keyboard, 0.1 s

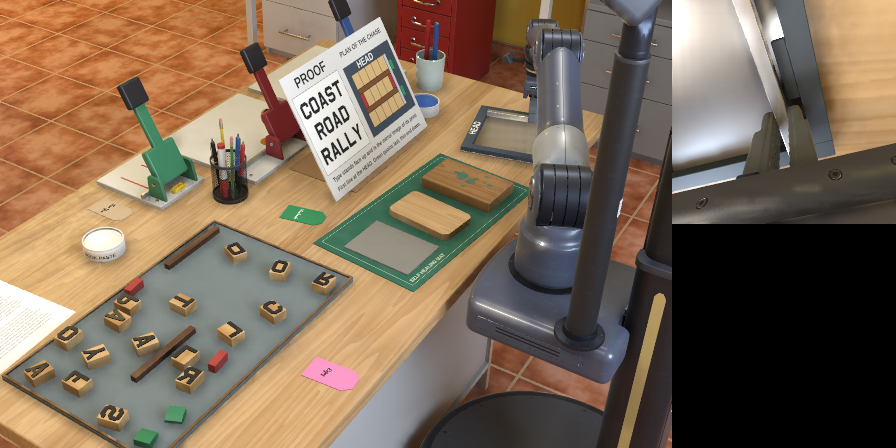R 501 1158 2147, 2 100 0, 34 0 94, 11. Base. Camera 1189, 0 57 82, 100 0 0

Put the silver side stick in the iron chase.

> f2 w1 x10
